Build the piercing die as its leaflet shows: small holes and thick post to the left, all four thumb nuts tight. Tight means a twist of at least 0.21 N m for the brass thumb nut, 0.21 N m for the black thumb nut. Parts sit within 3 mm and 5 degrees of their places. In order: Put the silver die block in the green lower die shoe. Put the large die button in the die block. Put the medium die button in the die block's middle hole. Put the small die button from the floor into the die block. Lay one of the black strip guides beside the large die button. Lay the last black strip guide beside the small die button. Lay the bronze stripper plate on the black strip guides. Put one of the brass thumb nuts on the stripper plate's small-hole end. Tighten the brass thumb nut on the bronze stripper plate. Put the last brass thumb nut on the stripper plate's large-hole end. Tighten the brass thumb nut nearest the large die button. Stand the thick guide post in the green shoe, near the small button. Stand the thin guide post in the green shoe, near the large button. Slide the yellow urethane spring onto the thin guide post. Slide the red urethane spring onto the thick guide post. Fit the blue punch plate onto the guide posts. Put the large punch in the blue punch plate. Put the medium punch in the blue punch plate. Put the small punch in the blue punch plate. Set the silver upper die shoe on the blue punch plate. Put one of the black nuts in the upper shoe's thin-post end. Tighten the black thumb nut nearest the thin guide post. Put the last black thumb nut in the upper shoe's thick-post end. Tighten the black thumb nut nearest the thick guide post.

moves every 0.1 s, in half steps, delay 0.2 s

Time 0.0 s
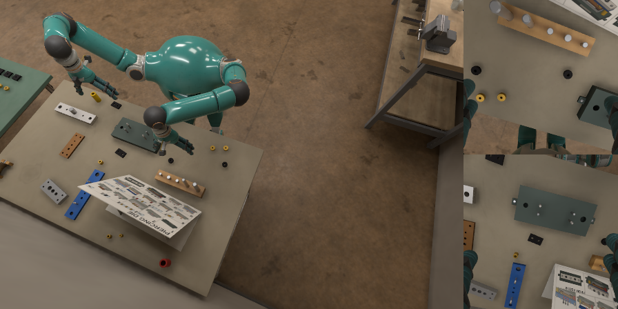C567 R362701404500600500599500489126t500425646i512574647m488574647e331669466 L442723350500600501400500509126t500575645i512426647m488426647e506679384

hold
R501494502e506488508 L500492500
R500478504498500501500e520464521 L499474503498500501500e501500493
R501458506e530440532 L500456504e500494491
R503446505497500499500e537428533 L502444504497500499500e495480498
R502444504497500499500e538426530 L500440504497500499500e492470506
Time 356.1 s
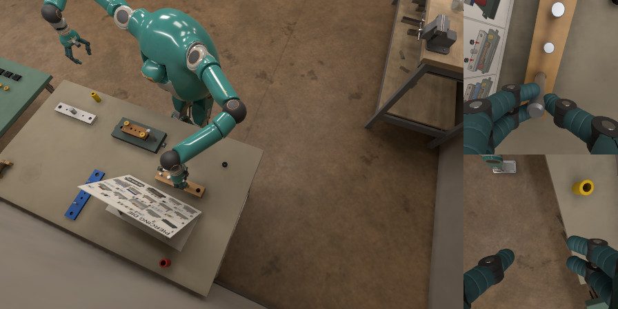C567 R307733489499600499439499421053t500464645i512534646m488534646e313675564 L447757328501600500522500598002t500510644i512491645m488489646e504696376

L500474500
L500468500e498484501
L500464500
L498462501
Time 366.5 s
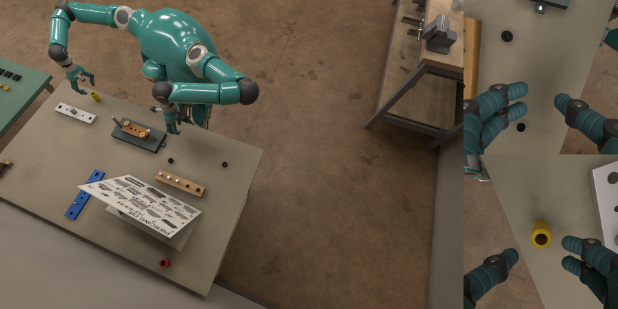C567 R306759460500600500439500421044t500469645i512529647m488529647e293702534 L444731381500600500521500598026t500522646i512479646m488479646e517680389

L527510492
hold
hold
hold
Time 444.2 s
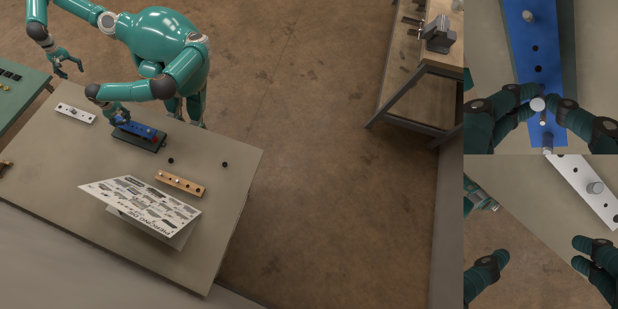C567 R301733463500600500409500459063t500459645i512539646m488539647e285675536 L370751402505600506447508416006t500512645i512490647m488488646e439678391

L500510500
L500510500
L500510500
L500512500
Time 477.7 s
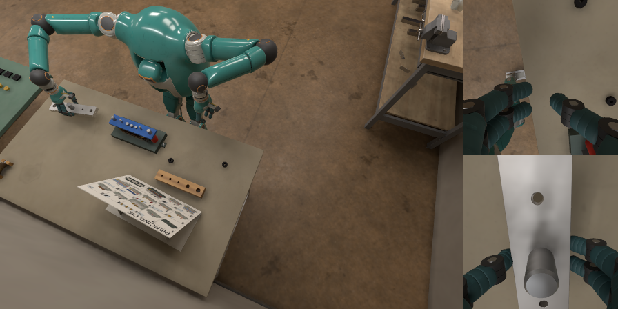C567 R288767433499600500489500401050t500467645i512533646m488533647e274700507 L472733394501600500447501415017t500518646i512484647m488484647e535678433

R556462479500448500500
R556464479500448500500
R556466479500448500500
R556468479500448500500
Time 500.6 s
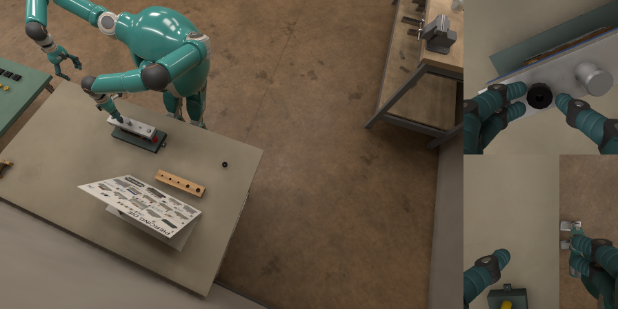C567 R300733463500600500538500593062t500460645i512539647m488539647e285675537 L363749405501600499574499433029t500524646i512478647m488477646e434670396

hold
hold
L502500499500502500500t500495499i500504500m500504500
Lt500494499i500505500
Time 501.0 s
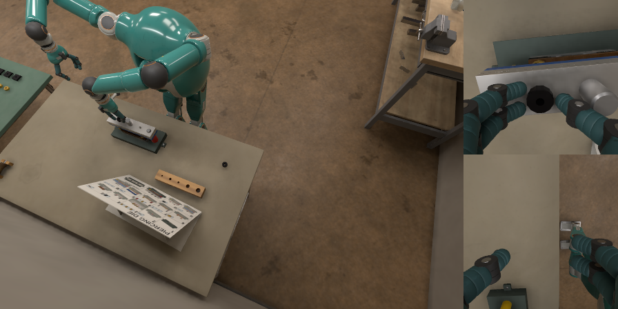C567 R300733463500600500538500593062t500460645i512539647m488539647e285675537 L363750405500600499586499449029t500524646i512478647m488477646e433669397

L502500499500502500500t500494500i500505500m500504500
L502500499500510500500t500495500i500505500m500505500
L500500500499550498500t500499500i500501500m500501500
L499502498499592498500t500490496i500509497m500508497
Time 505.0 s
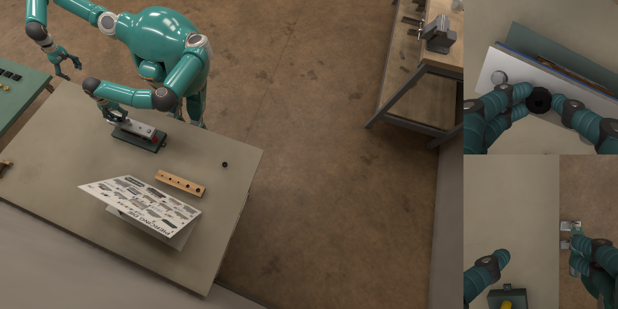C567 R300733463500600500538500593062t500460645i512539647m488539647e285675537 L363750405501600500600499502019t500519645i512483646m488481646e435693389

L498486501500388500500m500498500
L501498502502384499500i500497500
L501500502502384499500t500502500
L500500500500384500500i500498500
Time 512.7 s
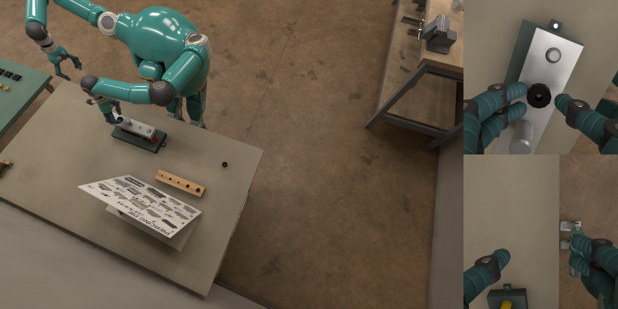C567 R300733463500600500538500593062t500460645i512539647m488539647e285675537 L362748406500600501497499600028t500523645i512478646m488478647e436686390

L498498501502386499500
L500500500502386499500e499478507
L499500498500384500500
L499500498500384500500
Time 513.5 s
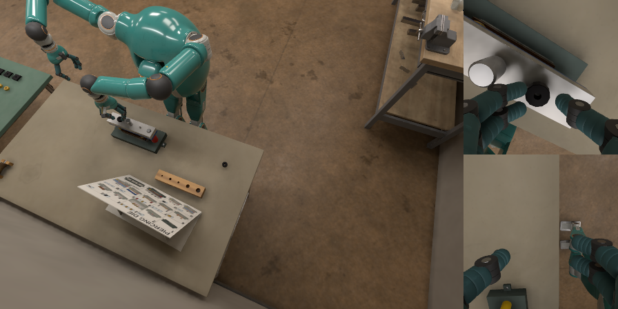C567 R300733463500600500538500593062t500460645i512539647m488539647e285675537 L362747405500600499401499490029t500524645i512478646m488478647e435679393

L502500499500384500500e496474510
L500500500502384499500
L500500500502384499500
L500498500500386500500
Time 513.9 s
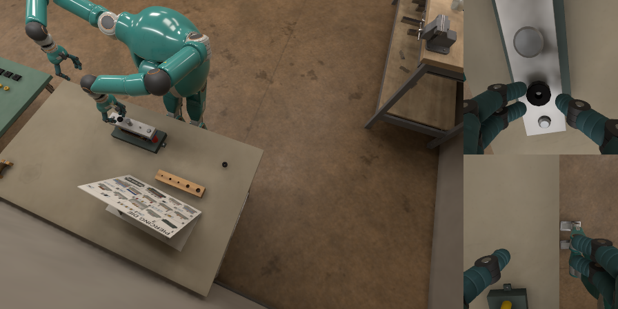C567 R300733463500600500538500593062t500460645i512539647m488539647e285675537 L362747405500600499454499411029t500524645i512478646m488478647e435674394

L502500499500384500500
L502502499501384502500
L500510500500384500500e493476516
L501520502502392499500e489480515
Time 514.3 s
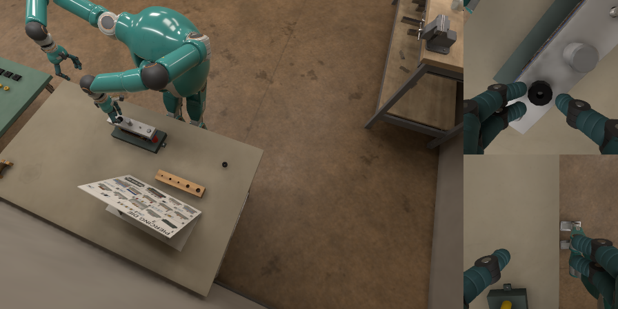C567 R300733463500600500538500593062t500460645i512539647m488539647e285675537 L363747405501600499528499404029t500524645i512478646m488478647e434670397

L500514500500434500500
L502506499500478500500
hold
hold
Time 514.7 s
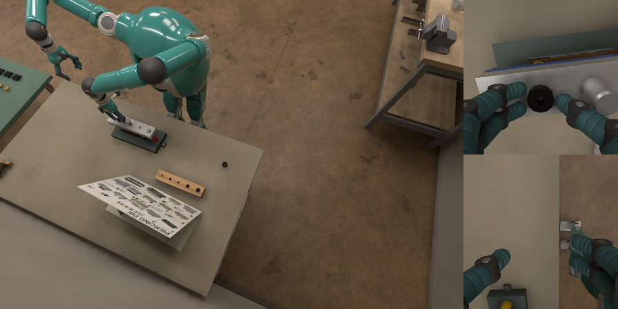C567 R300733463500600500538500593062t500460645i512539647m488539647e285675537 L363750405501600500585499447029t500524645i512478646m488478647e432666399

Lt500496500i500504500m500504500
L502502499t500495500i500505500m500505500
L502502499500502500500
L502500499500510500500t500495500i500505500m500505500
L500500500500550500500t500501500i500499500m500505500
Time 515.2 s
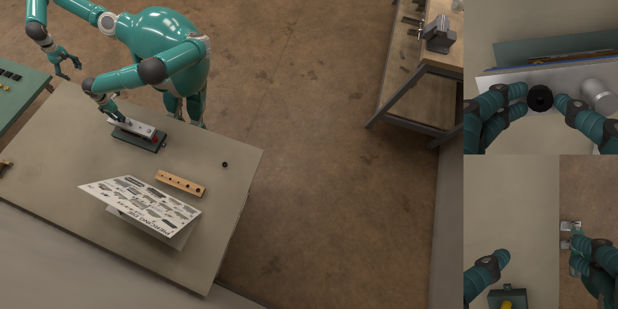C567 R300733463500600500538500593062t500460645i512539647m488539647e285675537 L363750405501600500585499448023t500521645i512480646m488480647e432666399

L500500500500592500500t500499500i500501500m500501500
L499500498500610500500t500489496i500509497m500507497
L500502500500614500500t500479491i500517494m500514494
L500500500497614499500t500472486i500523490m500521490
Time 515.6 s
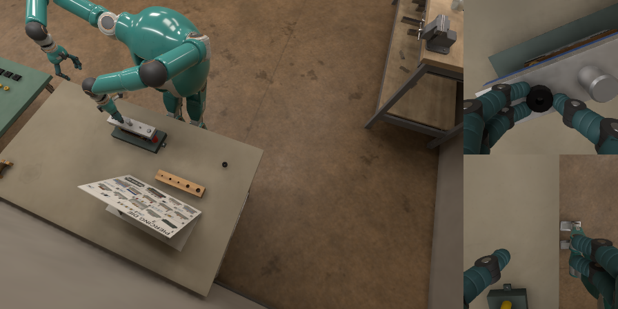C567 R300733463500600500538500593062t500460645i512539647m488539647e285675537 L363750405501600500561499420021t500520646i512481647m488484647e433668398

L500500500497616499500t500474486
L500500500500616500500i500523490m500522490
L500500500500614500500t500474487i500522491m500521491
L501498502498614501500e502514495
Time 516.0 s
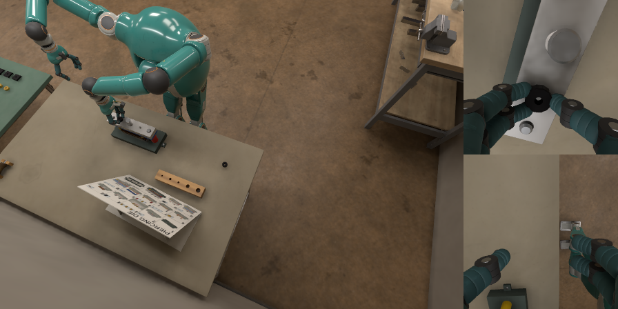C567 R300733463500600500538500593062t500460645i512539647m488539647e285675537 L362751405501600499478499402016t500517645i512483646m488485646e434674395

L501498502498616501500
L500500500500616500500
L500500500500614500500
L500500500498614501500
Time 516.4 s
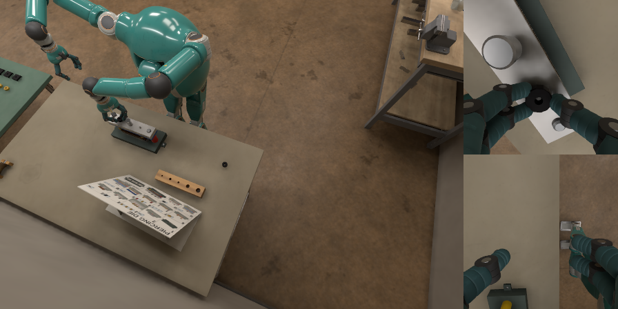C567 R300733463500600500538500593062t500460645i512539647m488539647e285675537 L362751405500600499411499454015t500517645i512483646m488485646e435678393

L500498500498616501500
L501500502500616500500e503510497
L500500500498614501500
L500500500498614501500
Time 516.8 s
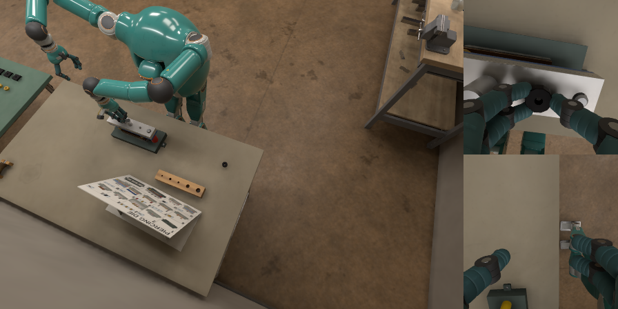C567 R300733463500600500538500593062t500460645i512539647m488539647e285675537 L362751406499600500408500538015t500517645i512483646m488485646e435683391

L501500502500616500500
L500498500500616500500
L500500500500616500500
L500500500500616500500
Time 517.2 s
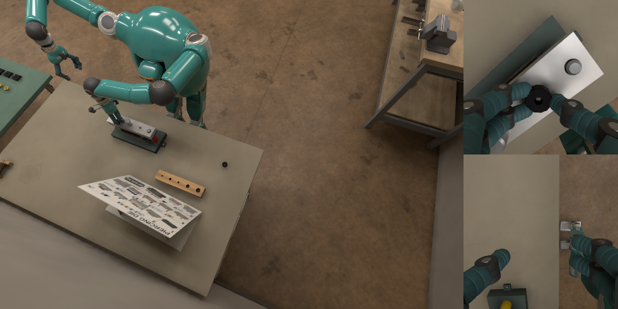C567 R300733463500600500538500593062t500460645i512539647m488539647e285675537 L363751406499600500469500595015t500517645i512483646m488485646e436686390

L498498501500616500500
L498500501500616500500
L498500501500616500500e497504499
L498498501500616500500
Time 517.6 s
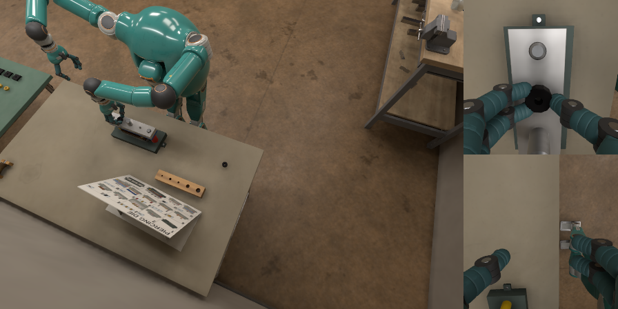C567 R300733463500600500538500593062t500460645i512539647m488539647e285675537 L363751405500600501553500585015t500517645i512483646m488485646e436690389

L498498501500608500500
L499500503500568500500
hold
L499498503500504500500
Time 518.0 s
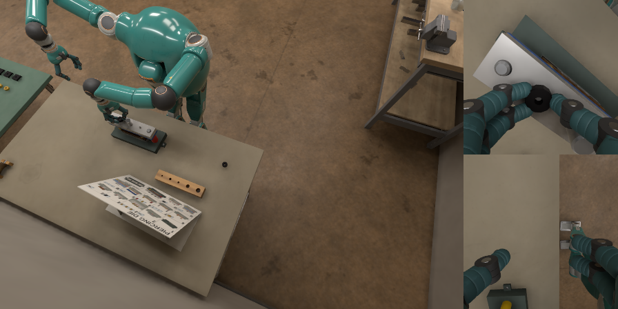C567 R300733463500600500538500593062t500460645i512539647m488539647e285675537 L363751405500600501599499516015t500517645i512483646m488485646e436691389

hold
hold
L495498504t500480491i500517493m500516494
L493498505500498500500t500493497i500506498m500505498
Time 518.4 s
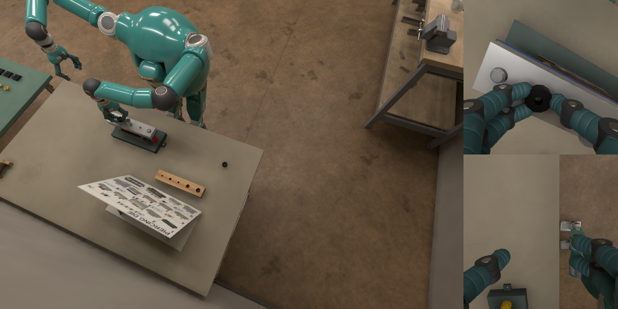C567 R300733463500600500538500593062t500460645i512539647m488539647e285675537 L363751405500600501600500505015t500517645i512483646m488485646e436692389

Lt500501500i500499500m500499500
L495496504500490500500t500502500i500498500m500498500
L497486503500450500500t500502500i500496500m500496500
L499476503500408500500t500502499i500496500m500496500
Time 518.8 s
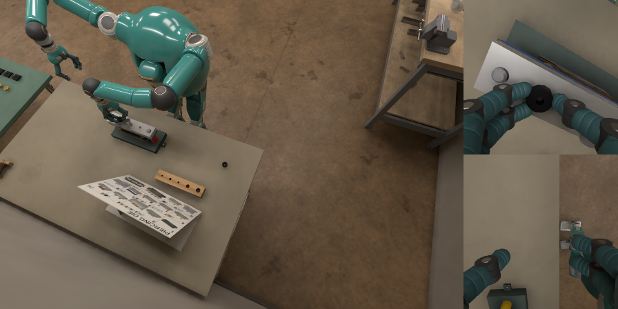C567 R300733463500600500538500593062t500460645i512539647m488539647e285675537 L363751405501600500600499507019t500520645i512483646m488484646e435692389

L499482503500390500500
L501496502502386499500t500501500i500498500m500497500
L500502500502384499500t500501500e502482504
L499500498500384500500t500501501i500499500m500498500
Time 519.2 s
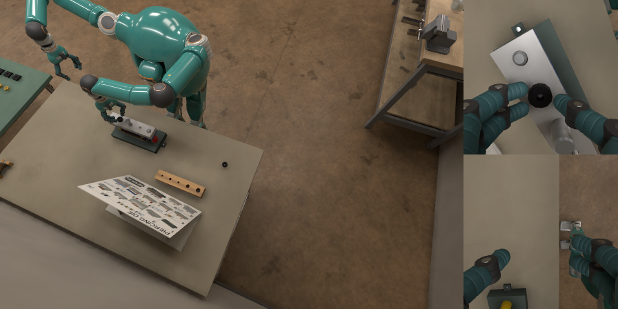C567 R300733463500600500538500593062t500460645i512539647m488539647e285675537 L362747406500600501574499568025t500522645i512479646m488480646e435688390

L498498501500384500500
L500500500500384500500
L499500498500384500500t500501500
L500500500501384502500m500499500
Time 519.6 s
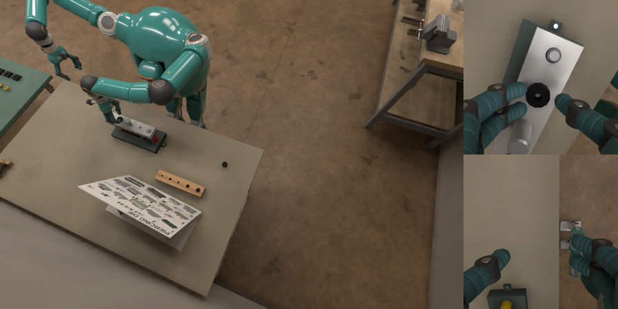C567 R300733463500600500538500593062t500460645i512539647m488539647e285675537 L362747406500600501495499600028t500523645i512478647m488478646e435685391

L498500501501386502500
L497500499500386500500e499478507
L499500498502384499500
L500498500500386500500
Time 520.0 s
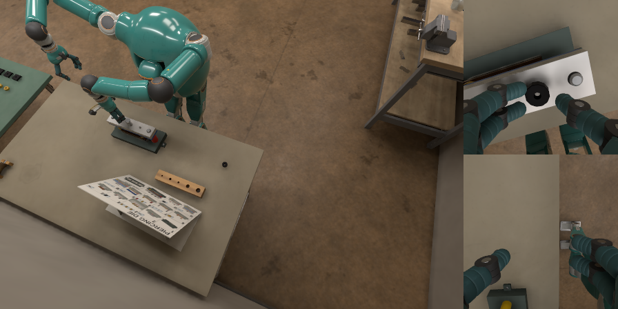C567 R300733463500600500538500593062t500460645i512539647m488539647e285675537 L362747406499600500427499568029t500524645i512478647m488478646e435682391

L502500499500386500500
L500500500501386502500
L499500498501384502500e497474510
L499500498502384499500
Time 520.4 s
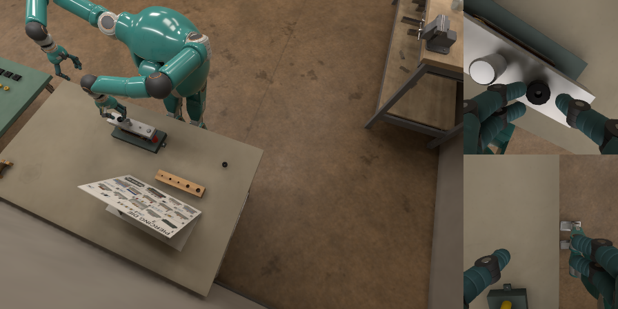C567 R300733463500600500538500593062t500460645i512539647m488539647e285675537 L362747406499600499401499489029t500524645i512478647m488477646e435678393

L502500499502384499500
L502500499500384500500
L502500499500384500500
L500502500500386500500
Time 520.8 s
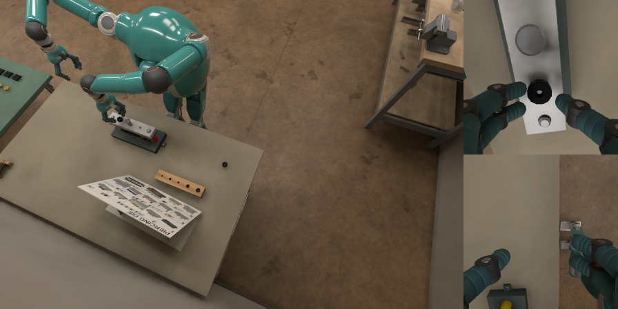C567 R300733463500600500538500593062t500460645i512539647m488539647e285675537 L362747405500600499445499416029t500524645i512478647m488477646e434673395

L500512500501386502500e492476516
L502520499501392502500
L502514499500432500500
L501508502
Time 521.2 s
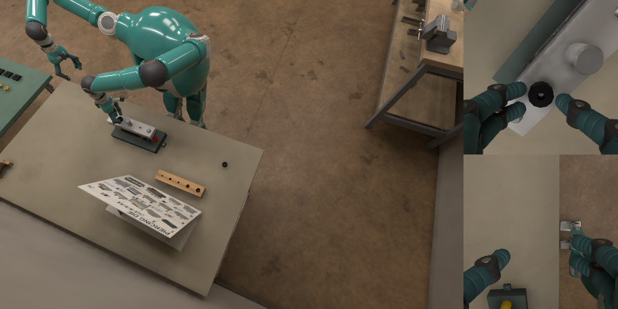C567 R300733463500600500538500593062t500460645i512539647m488539647e285675537 L362749405500600499529499404029t500524645i512478647m488477646e433668398

hold
hold
L503500497t500496500i500504500m500504500
L505500496t500495500i500505500
L503500497500502500500t500495500m500504500
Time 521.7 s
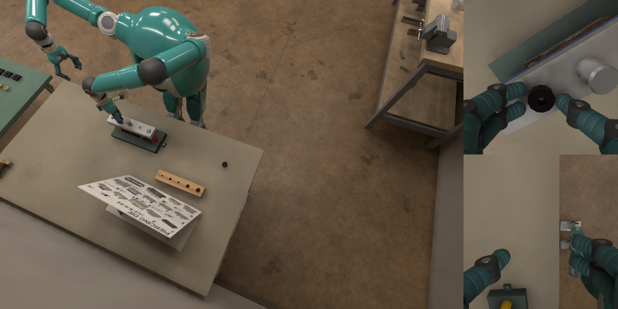C567 R300733463500600500538500593062t500460645i512539647m488539647e285675537 L362751405501600499556499417029t500524645i512478647m488477646e432666399

L501500497500510500500t500495500i500505500m500504500
L499500498500548500500t500499500i500501500m500501500
L499500498500592500500t500490496i500509497m500508497
L500500500500612500500t500480490i500517493m500515494
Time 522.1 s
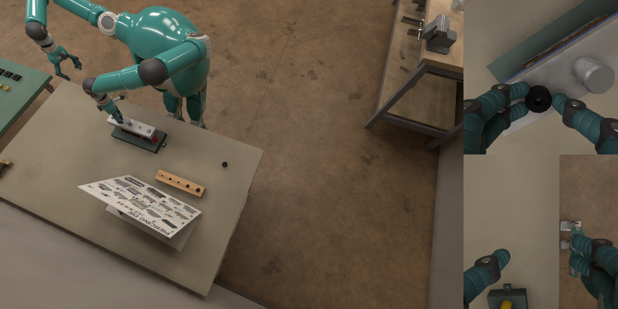C567 R300733463500600500538500593062t500460645i512539647m488539647e285675537 L363751405501600499554499416022t500520646i512481647m488480647e432667399

L498500501500614500500t500473486i500524490m500520492
L498498501499614498500t500475487i500522490m500519492
L498498501497614499500t500475487m500519492
L498498501498614501500
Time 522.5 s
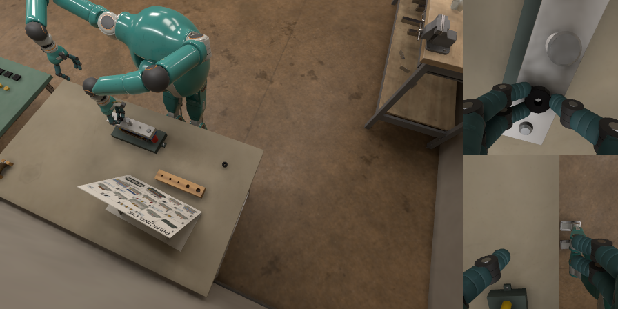C567 R300733463500600500538500593062t500460645i512539647m488539647e285675537 L363751405500600499479499402016t500516644i512483646m488483646e434672395

L501498502500614500500e505514491
L501498502500614500500
L501498502500614500500
L501498502498616501500
